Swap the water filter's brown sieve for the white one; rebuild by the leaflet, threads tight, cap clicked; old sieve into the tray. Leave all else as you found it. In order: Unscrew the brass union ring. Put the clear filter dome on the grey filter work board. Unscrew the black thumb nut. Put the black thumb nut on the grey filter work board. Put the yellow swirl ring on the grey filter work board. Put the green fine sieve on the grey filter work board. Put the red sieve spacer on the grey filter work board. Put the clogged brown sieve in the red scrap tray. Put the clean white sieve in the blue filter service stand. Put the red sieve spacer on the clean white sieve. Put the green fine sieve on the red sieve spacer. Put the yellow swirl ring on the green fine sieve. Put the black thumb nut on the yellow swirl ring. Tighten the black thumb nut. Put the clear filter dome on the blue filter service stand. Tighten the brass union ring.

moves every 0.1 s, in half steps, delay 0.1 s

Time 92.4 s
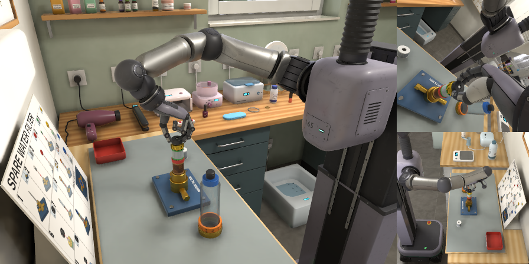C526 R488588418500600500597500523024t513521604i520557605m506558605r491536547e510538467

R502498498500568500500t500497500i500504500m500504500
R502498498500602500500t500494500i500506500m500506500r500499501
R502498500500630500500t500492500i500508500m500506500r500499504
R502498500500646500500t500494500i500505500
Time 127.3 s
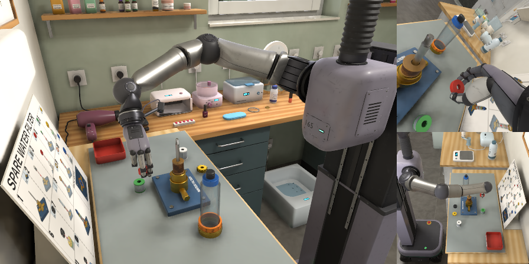C526 R468606404501600500532500405029t513517604i520559605m505559605r491536547e509544475

R495612493
R501582496
R502556498
R502534498
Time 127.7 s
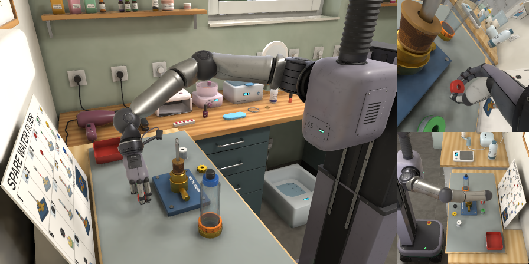C526 R466625403500600500532500405029t513517604i520559605m505559605r491536547e507555470

R502520500
R502510498
hold
hold
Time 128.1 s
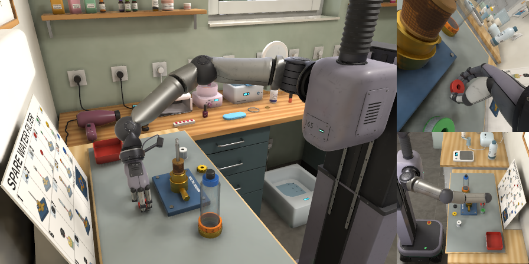C526 R466630403500600500531500405029t513517604i520559605m505559605r491536547e507558470

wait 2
Rt500508498i499496499m500496499
Rt500503500i500499500m500499500
Rt500499500i500501500m500501500
Rt500498500i500502500m500502500
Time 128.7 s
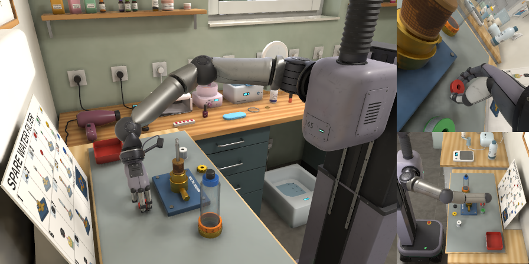C526 R466630403500600500531500405029t513517604i520559605m505559605r491536547e507558469

Rt500497500i500503500m500503500
R502498500t500496500i500504500m500504500
Rt500487500i500513500m500512500r500499504
Rt500483499i500514500m500513500r500498505
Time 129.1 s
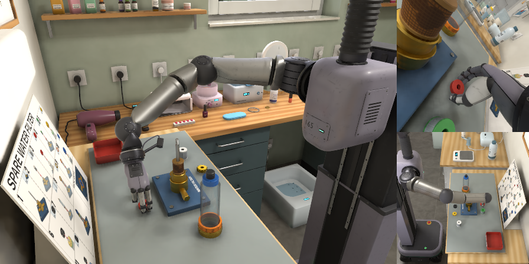C526 R466630403500600500531500405037t513514604i520563605m505563605r491536547e507558469

Rt500488500i500511500r500498506
Rt500497500m501506500r500499504
Rr500500503
R502496498t500503500r500500502
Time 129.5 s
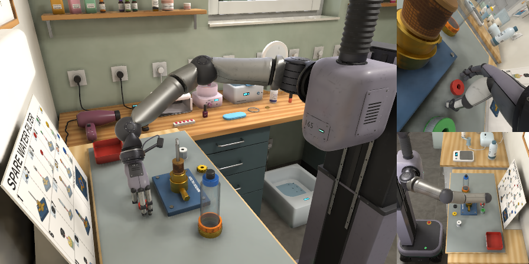C526 R466630403500600500531500405062t513501604i520575605m505575605r491534553e507558470

R502492498
R502480498r500500501
R502462498
R504430501500502500500
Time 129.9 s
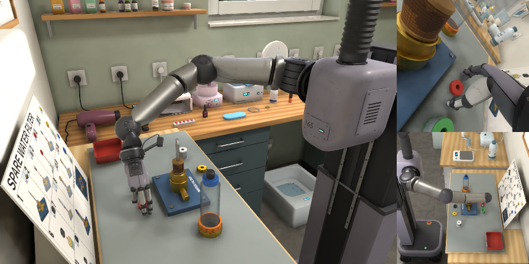C526 R466628403500600500531500405060t513503604i520575605m506576605r491534555e507557470

R508398501500504500500
R513372506500508500500
R521358509500512500500
R530356516500520500500
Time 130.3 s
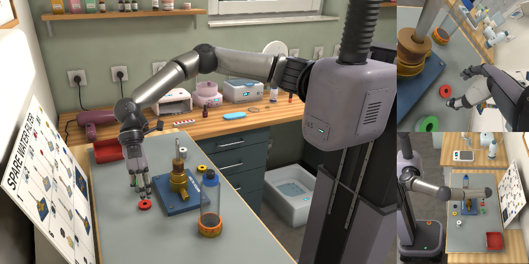C526 R467614403500600500529500404060t513503604i520575605m506576605r491534555e508550473

R539360523500526500500e541420568
R552370531502536500500e554422582
R565382541502546500500
R578406549500556500500
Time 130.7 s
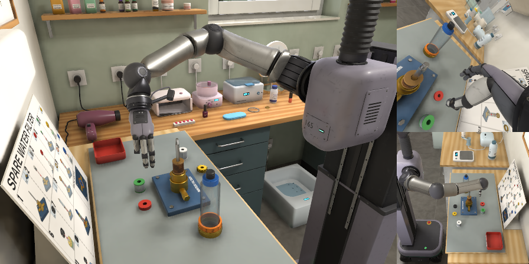C526 R472593407499600500515500401060t513503604i520575605m506576605r491534555e514537482

R588432554500562500500
R582468549498558498500
R568494537498546498500
R545508522498530498500
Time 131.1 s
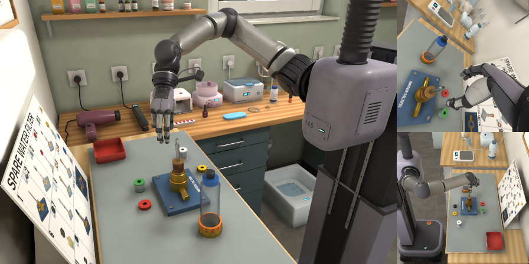C526 R484583415499600500484500401060t513503604i520575605m506576605r491534555e526526497

hold
hold
hold
hold
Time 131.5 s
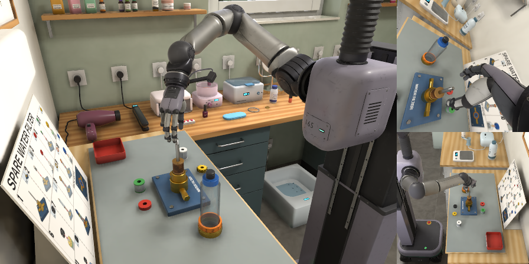C526 R488584417500600500474500403060t513503604i520575605m506576605r491534555e531524502

hold
R502524498t500504500i500497500m500496500
R500552498t500505500i500496500m500495500
R502588498t500505500i500496500m500495500
R500608498t500505500i500496500m500495500
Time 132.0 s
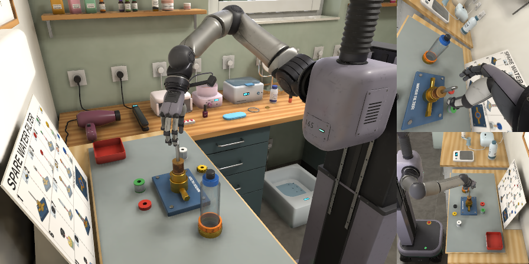C526 R488588417500600500474500403053t513507604i520573605m506572605r491534555e530525501

R502604498t500505500i500495500m500495500
R502584498i500495500m500495500
R504552499t500504500i500495500m500495500
Rt500504500i500495500m500495500
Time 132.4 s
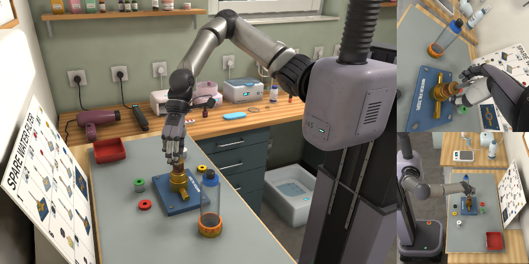C526 R488603417500600500475500403043t513512604i520567605m506567605r491534555e526527499

R502510500t500504500i500495500m500495500
Rt500504500i500494500m500495500
Rt500504500i500494500m500495500
Rt500504500i500494500m500495500
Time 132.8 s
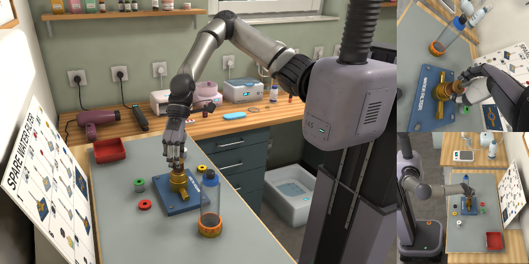C526 R488606418500600500475500403032t513516604i520561606m505561605r491534555e525528498

R502498498t500504500i500494500m500495500
R502496498t500501500i500499500m500499500
R502486498t500504499i499497499m500498499
R502470498t500508498i499496498m500496498r500500498
R502440498t501511498i499494499m500494498
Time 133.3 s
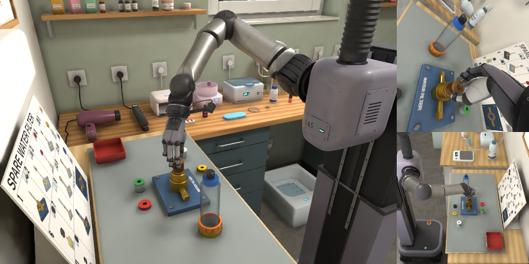C526 R488605417500600500475500403028t513518605i520558606m506558606r491534555e525528498

R502414498t501508498i499495499m500496498r500500497e524488519
R502394498t501506499i500497499m500497499e528486520
R502382498r500500498e528482518
R502384500502500498500r500500498e525480511
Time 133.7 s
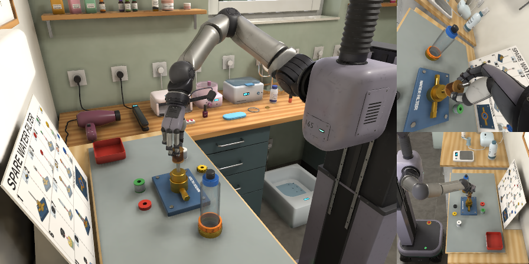C526 R488595417500600500475500403026t513518604i520557605m506558605r491534552e528526500

R497394504t500507499r500500498
R475418521500506498500
R448442544500514500500r500501498
R418466568500522500500
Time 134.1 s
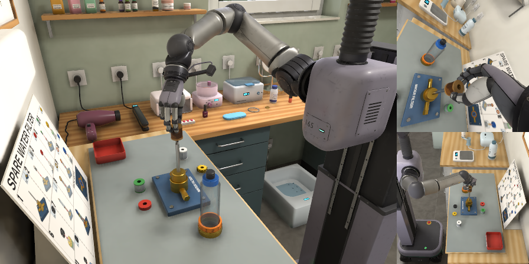C526 R488578418500600500474500403027t513518604i520557605m506558605r491534550e532523502

R400482584500526500500
R389496592500528500500
R384506596502530500500i499496500r500501499
R384514598502530500500t501508499m499496499
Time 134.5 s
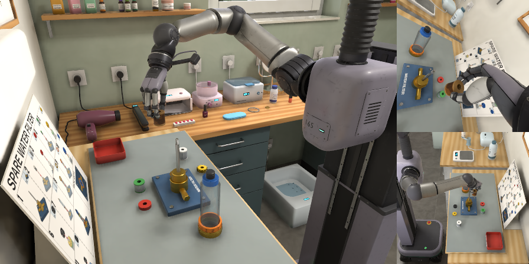C526 R474574430501600500462500407026t513518604i520557605m506558605r491535549e532526504

R384522598502530500500t501509498i499495499r500501498
R386528598502530502500t501510498m499495499
R386536596502530502500t501511498i499493499m500494499
R389546594502530502500i499494499
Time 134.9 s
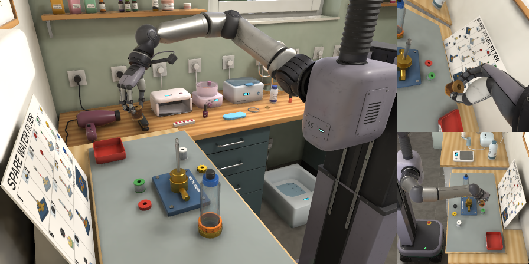C526 R456577445501600500448501414026t513519604i520557605m505557605r491536547e529529503

R391556591502530502500m500494498
R396568587500528502500
R402582582500526502500
R414600571500522502500
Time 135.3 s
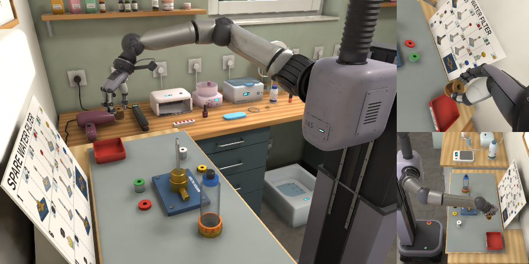C526 R439585459501600500436501423026t513519604i520557606m505557605r491536547e522534498

R427614561502520502500
R448618542502514502500
R468610526502510502500
R486578512
